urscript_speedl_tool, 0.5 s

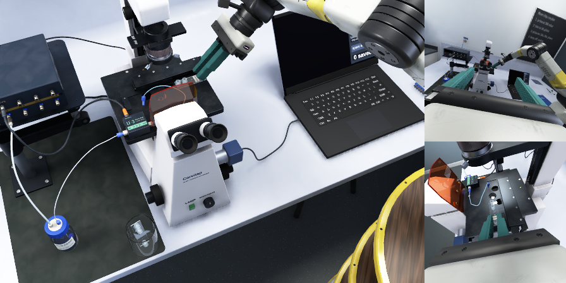R -28 776 772, -64 71 -29, -42 0 91, 11. L 149 558 122, -28 9 96, 96 -4 28, 110. Camera 1791, 0 81 58, 100 0 0

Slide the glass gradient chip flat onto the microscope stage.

speedl(in_tool([0.033, 0.002, 0.045, 0.00, 0.00, 0.00]), a=5) # right
rq_move(235) # right
speedl(in_tool([0.000, 0.000, 0.000, 0.00, 0.00, 0.00]), a=5) # left
rq_move(0) # left
